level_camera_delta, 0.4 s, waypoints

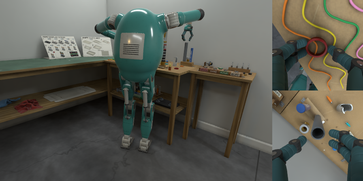R 548 15 1803, 0 100 -1, -98 0 -19, 43, tips 0 -31 145, 12 30 147, -12 30 147. L -132 277 1870, 0 100 0, 90 0 43, 39, tips 0 28 146, 12 -28 147, -12 -29 147. Base. Camera 1074, 1 32 95, 100 -3 0

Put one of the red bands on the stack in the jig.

R500499500500500500499t500500500i500500500m500500500 L500492498500500500483t500490498i500506499m500508499
